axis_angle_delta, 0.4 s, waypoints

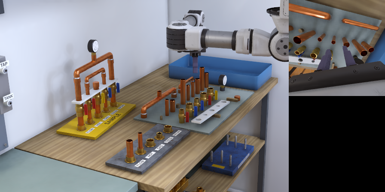R 698 -290 136, 0 0 -100, 42 -91 0, 34. Base. Camera -157 1541 756, 49 -80 -34, -86 -51 -4

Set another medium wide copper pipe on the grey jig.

position: 0.6 -3.4 -3.8; rotation: 0.14 0.15 0.98 0.4
base: 0.0 0.0 0.0
